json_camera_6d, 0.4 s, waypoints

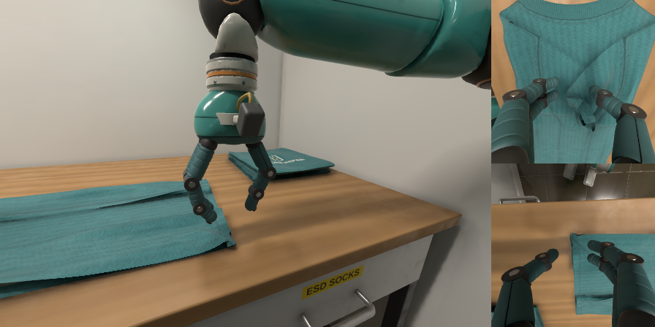R -21 57 246, -3 97 25, -94 6 -35, 43, tips 0 -31 145, 12 30 147, -12 30 147. L -576 68 176, 0 97 25, -34 -24 91, 44, tips 0 33 145, 12 -28 146, -12 -29 146. Base. Head 0 15. Camera 183, 0 -97 -26
{"right": {"position": [-0.021, 0.057, 0.246], "rotation": [0.348, 0.247, -0.904, -0.937, 0.057, -0.345], "gripper": 0.043, "thumb": [0.000, -0.031, 0.145], "index": [0.012, 0.030, 0.147], "middle": [-0.012, 0.030, 0.147]}, "left": {"position": [-0.576, 0.068, 0.176], "rotation": [-0.940, 0.085, -0.329, -0.340, -0.236, 0.910], "gripper": 0.044, "thumb": [0.000, 0.033, 0.145], "index": [0.012, -0.028, 0.146], "middle": [-0.012, -0.029, 0.146]}, "base": [0.000, 0.000, 0.000], "head": [-0.001, 0.263]}

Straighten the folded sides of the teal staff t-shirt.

{"right": {"position": [-0.021, 0.057, 0.245], "rotation": [0.348, 0.247, -0.904, -0.937, 0.057, -0.345], "gripper": 0.043, "thumb": [0.000, -0.031, 0.145], "index": [0.012, 0.029, 0.147], "middle": [-0.012, 0.029, 0.147]}, "left": {"position": [-0.554, 0.068, 0.186], "rotation": [-0.931, 0.095, -0.352, -0.364, -0.221, 0.905], "gripper": 0.044, "thumb": [0.000, 0.031, 0.145], "index": [0.012, -0.030, 0.146], "middle": [-0.012, -0.030, 0.146]}, "base": [0.000, 0.000, 0.000], "head": [-0.001, 0.263]}
